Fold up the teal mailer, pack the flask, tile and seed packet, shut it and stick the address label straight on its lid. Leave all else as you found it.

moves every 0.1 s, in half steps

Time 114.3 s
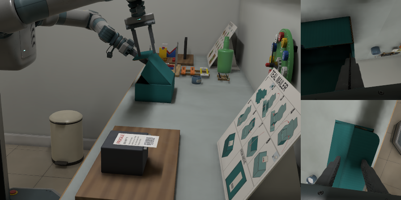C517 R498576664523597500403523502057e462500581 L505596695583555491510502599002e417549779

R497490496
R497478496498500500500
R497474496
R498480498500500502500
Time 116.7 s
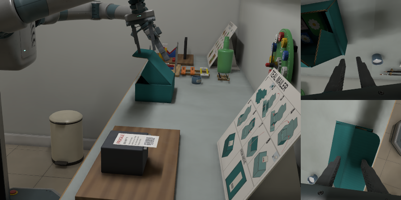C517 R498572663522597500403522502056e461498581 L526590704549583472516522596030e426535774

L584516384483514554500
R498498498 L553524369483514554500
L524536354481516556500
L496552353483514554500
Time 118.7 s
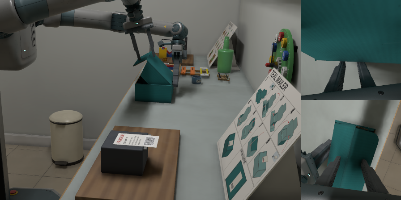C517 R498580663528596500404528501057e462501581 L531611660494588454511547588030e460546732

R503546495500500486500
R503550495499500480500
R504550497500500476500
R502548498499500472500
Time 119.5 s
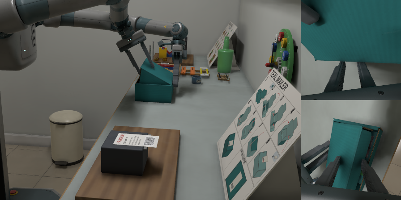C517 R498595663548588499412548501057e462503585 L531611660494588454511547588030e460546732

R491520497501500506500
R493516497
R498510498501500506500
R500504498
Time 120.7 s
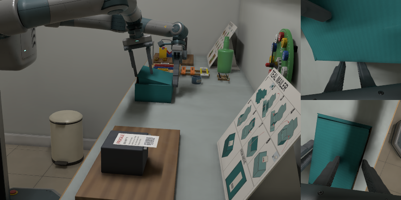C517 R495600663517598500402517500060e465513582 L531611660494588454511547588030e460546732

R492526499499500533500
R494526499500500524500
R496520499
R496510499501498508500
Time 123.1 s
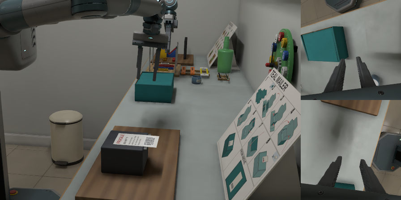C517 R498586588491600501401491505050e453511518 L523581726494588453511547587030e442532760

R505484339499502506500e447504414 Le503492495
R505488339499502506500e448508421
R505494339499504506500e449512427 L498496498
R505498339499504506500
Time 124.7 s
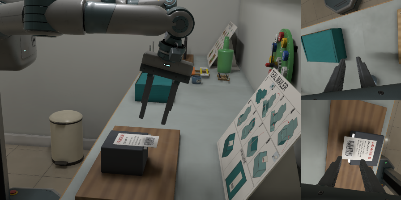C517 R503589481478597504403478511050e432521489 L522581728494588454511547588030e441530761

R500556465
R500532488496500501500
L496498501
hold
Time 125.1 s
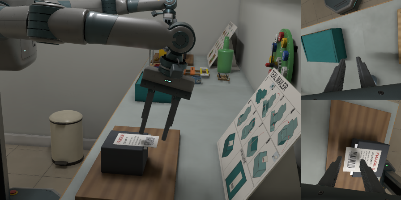C517 R503596477477597503403477512050e434525490 L522581728494588454511547588030e441530761

hold
hold
hold
hold
R496498503 L498500502
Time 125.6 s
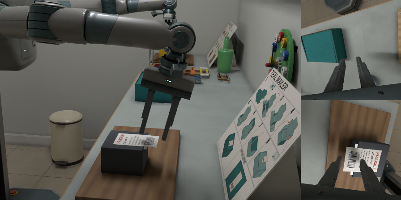C517 R503596477477597503403477512050e434525490 L522581728494588454511547588030e441530761

R497498505
hold
hold
hold
R494518501
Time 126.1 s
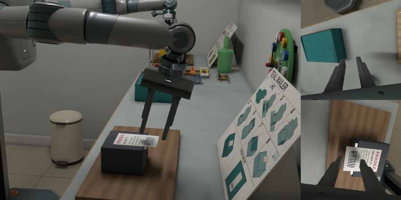C517 R503596477478597502403477512050e434525490 L523581728494588454511547588030e441530761

R492534501
R488534500
R486518500
R484504501
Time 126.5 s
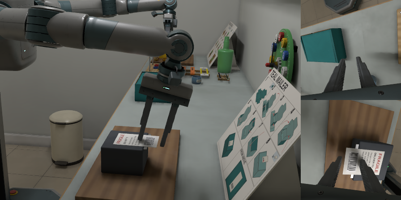C517 R502601477477597502403477512050e433527488 L523581728494588454511547588030e441530761

R484496503e491494495
R486488502e498490498
R490482502
R490478502
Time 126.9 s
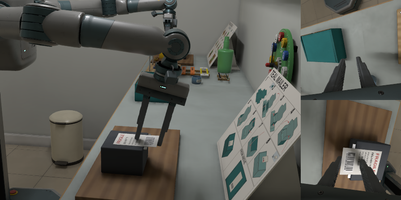C517 R500600477478597502403478512050e430526487 L523581728494588454511547588030e441530761

R486480502
R482484503
R484486503502500500500
hold
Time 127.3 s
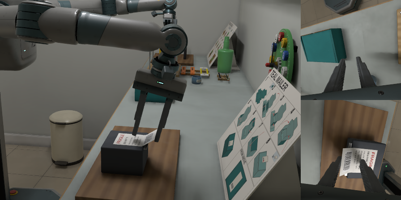C517 R498598477478597503403478512050e428524485 L522581728494588454511547588030e441530761

R494494503
hold
hold
hold
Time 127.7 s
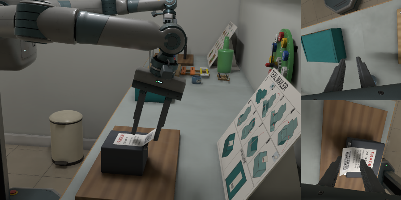C517 R498597478478597503403478512050e428524484 L523581728494588454511547588030e441530761

R496498501500500500460
R498498500500500500460
R498498500500500500468
hold
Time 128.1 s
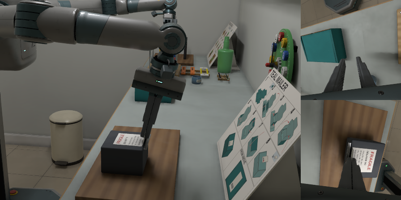C517 R498597478478597503403478512000e428524484 L523581728494588454511547588030e441530761

R494496501
R488484502
R480470503
R466456506
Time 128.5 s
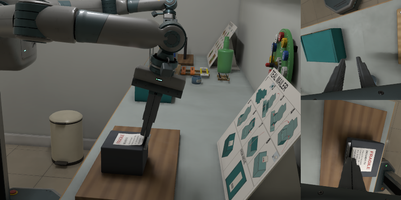C517 R497595478478598503403478511000e426523484 L523581728494588454511547588030e441530761

R454450506
R454444506
R458446505
R466444506
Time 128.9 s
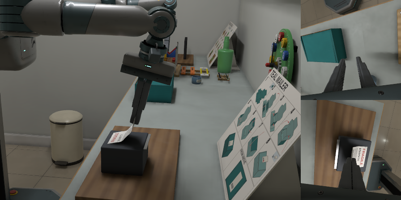C517 R490587479478598503403478512000e419520479 L522581728494588454511547588030e441530761

R472444505
R476438504
R480434501
R484450503
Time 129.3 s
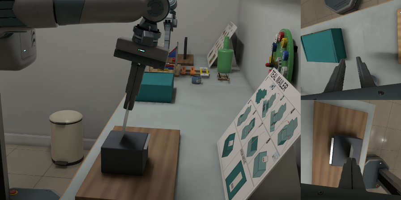C517 R486577479478598503403478512000e415517477 L523581728494588454511547588030e441530761

hold
hold
hold
R498498500
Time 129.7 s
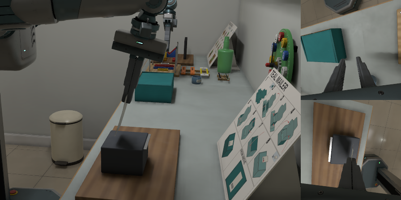C517 R485574479478597503403478512000e415515477 L523581728494588454511547588030e441530761

hold
R498490523498486502500
R501478565495458507500e531474525
R506472607492434512500e548454543
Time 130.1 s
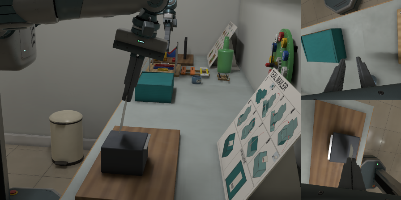C517 R486573483476597501403476504000e416514478 L522581728494588454511547588030e441530761

R509480636490424514500e560450555
R509490651490422514500e565448564
R507498653490422512500e571452571
R509500653490422512500e576458580
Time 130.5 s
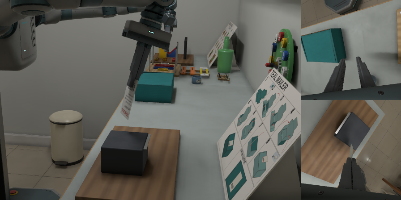C517 R488570507473595482413468462000e426505488 L523581728494588454511547588030e441530761

R509502653490422512500e580466588
R512502654490422514500e582466600
R514502656490424514500e580456616
R514500656490424514500e578458625
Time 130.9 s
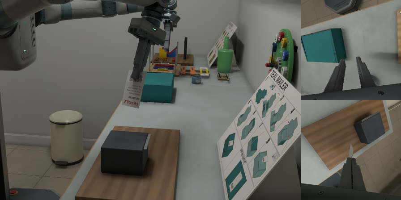C517 R490571533478591464442458430000e439498503 L523581728494588454511547588030e441530761

R514500656490424512500e572468628
R514502656490422512500e568482627
R516502656489422508500e562488629
R518502657488420504500e554492629
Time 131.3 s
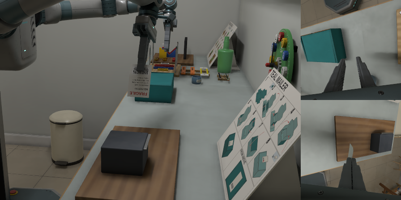C517 R493571560492587451481450416000e451493525 L523581728494588454511547588030e441530761

R519502659488418498500e544490629
R517504659487416494500e533488626
R517502661486416490500
R515502664488416488500
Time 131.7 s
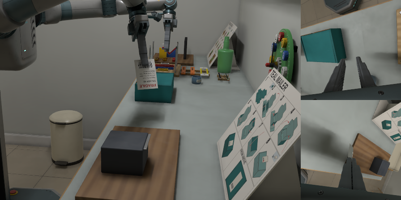C517 R497572588520582446521443421000e457490547 L523581728494588454511547588030e441530761

R516502666488414488500
R516502668488414488500
R516502670488414488500
R514500670488414488500
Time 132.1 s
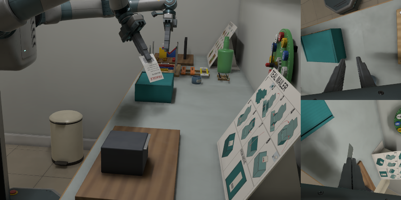C517 R500572617550575458552435445000e459490566 L523581728494588454511547588030e441530761

R513500672488414488500
R510504669488418488500
R511512660488426490500
R515528639492442491500
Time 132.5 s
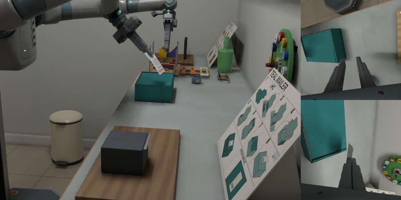C517 R502574646570569481566428480000e458490581 L523581728494588454511547588030e441530761

R523550612495464495500
R523552577499482496500
R515534540
R506514513
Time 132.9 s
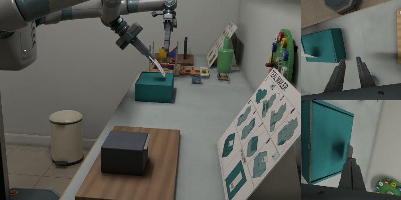C517 R505581661574567491567426492000e459497592 L523581728494588454511547588030e441530761

hold
hold
hold
hold
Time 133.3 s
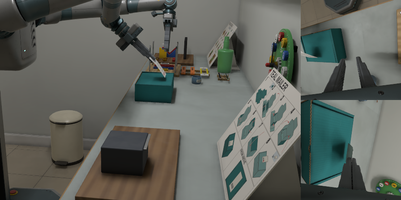C517 R506582662574567492566425492000e459498592 L523581728494588454511547588030e441530761

hold
R499498496
R499498494
hold
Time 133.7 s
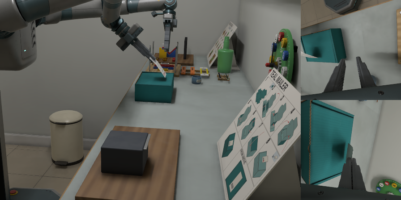C517 R506582662574567492566426492000e459498592 L523581728494588454511547588030e441530761

hold
hold
R503508495500498500500 L494500450501498504500
R509516494 L489504400501498508500
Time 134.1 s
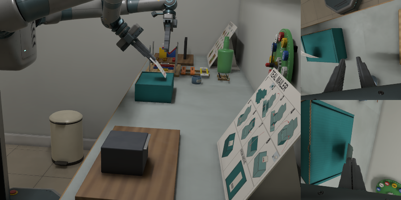C517 R507583662574567492566426492000e459498591 L522582725493588454510547588030e441530760

R511522494500498500500 L487508362502498512500
R505522495 L487508352502500514500
R493522497 L487508352500498514500
R480524501 L485508352500498512500
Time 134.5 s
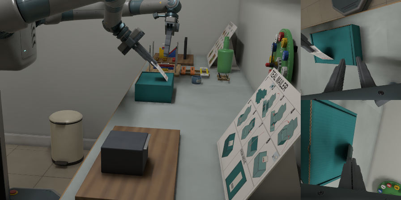C517 R508587661574567492566426493000e460501591 L521584700487588455506546588030e447532754

R470532503 L486508354500498512500
R466538502 L485510352500498512500
R467542499 L484518355500500510500
R472544501 L482528355501500508500e541512432
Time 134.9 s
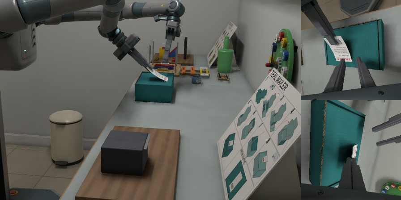C517 R502594662574567492566426493000e461504594 L519586675481587455502546589030e454533744

R480542501 L478538360
R486538500 L478544370
R491524497 L482554408
R494510499 L490558451
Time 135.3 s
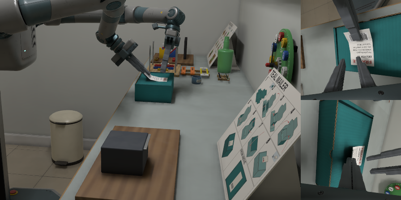C517 R500600662574567492566426493000e461508597 L516595656480587456501545589030e459536735

L493554485
L495540497
hold
L498508498
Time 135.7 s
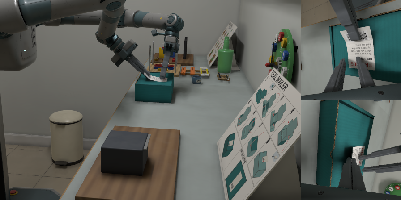C517 R500600662574567492566425493000e461509597 L515600655480587455501546589030e459540734

hold
hold
R498498498500500500515
hold
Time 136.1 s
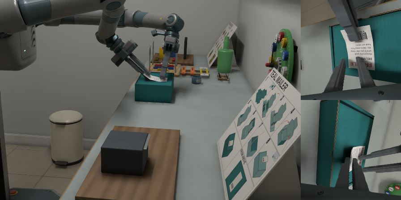C517 R500600662574567492566425493015e461509597 L515600655480587455501546589030e459540734

hold
hold
R489490498
R476476500
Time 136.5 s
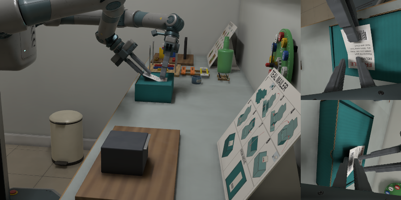C517 R500599662574567492566425493015e461509597 L515601655480587455501546589030e459540734

R456462501
R444450503
R450454502
R468470501
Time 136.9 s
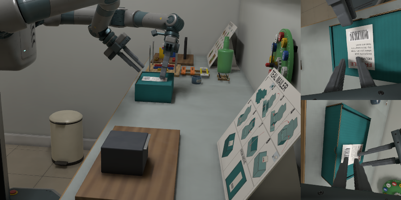C517 R491592663574567492566425493015e459503598 L515600655480587455501546589030e459540734

hold
hold
hold
R489476473500500500540 L498494498
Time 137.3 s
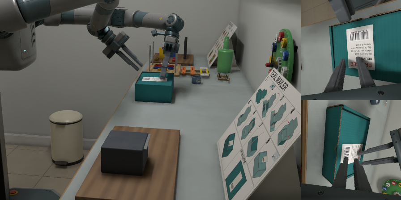C517 R490591663574567492566426493016e459502598 L515600655480587455501546589030e459540734

R481454448500500502540 L494482499500500498500
R479444424505506505531 L476478500498500490500
R483450412508512511500 L452476502497500480500
R490464404514520520500 L432488505498500474500
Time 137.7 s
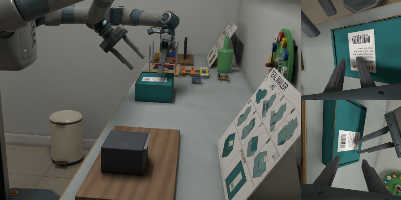C517 R488583651571570492569428488060e459495588 L511598655486588455504546588030e457539739

R498476401516526526500 L426502508498500474500
R503484398519530529500 L444518505497500482500
R507488395519532531500 L468528501
R507490395521532531500 L488522498
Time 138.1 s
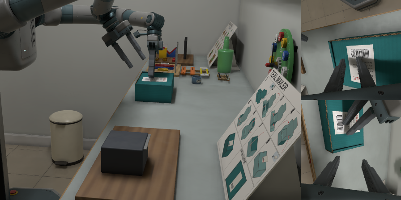C517 R489580634556582489576444468060e460493566 L503601656495588453509547588030e449540751

R507488395521534531500 L495510497
R505488398521532531500 L497490496
R505488400519532531500 L498470502
R505488400519532531500 L507434531
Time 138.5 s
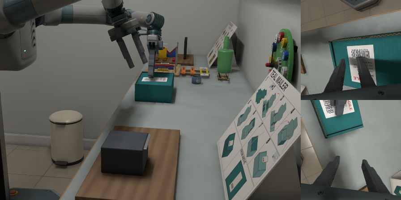C517 R490579616538592491577463448060e458495543 L503599657495588453509547588030e449540751

R504484402521532531500 L516406568
R504484402521532529500 L522406610e468456542
R503484408519530527500 L525424636
R501490435514522520500 L525444650
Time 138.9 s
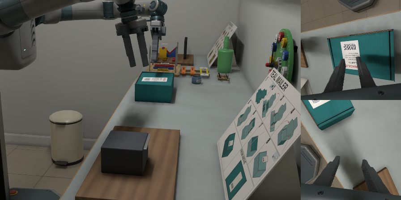C517 R491576600521598497570483431060e452499523 L507584675495588453509547588030e444533758

R500496465 L528452655
L528454657
L525456650
L516468605
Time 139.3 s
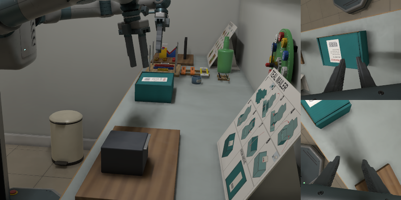C517 R491576598517598499568487428060e451500519 L512577702495588453509548587030e437531765

L507482552
L500494514
hold
hold
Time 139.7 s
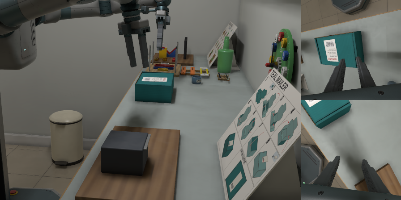C517 R491576598517598498568487428060e451500519 L512576706495588453509547588030e436530766

R498498498
hold
hold
hold
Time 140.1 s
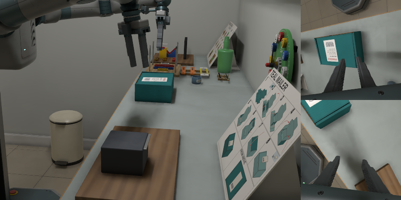C517 R491576598517598498568487428060e451500519 L512576706495588453509547588030e436530766

hold
hold
hold
hold
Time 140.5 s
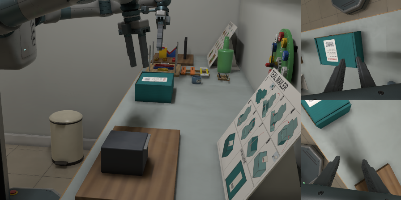C517 R491576598517598498568487428060e451500519 L512576706495588453509547588030e436530766

done
